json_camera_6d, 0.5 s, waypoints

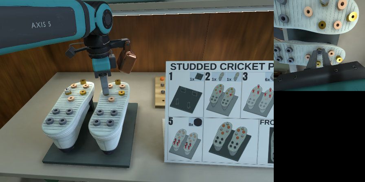R -106 -8 593, 4 83 56, -23 -53 81, 17. Base. Camera 478, -5 -83 -55
{"arm": {"position": [-0.106, -0.008, 0.593], "rotation": [-0.972, 0.163, -0.170, -0.232, -0.533, 0.814], "gripper": 0.017}, "base": [0.000, 0.000, 0.000]}

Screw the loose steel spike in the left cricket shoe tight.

{"arm": {"position": [-0.106, -0.009, 0.592], "rotation": [-0.623, -0.410, 0.666, 0.781, -0.375, 0.499], "gripper": 0.012}, "base": [0.000, 0.000, 0.000]}
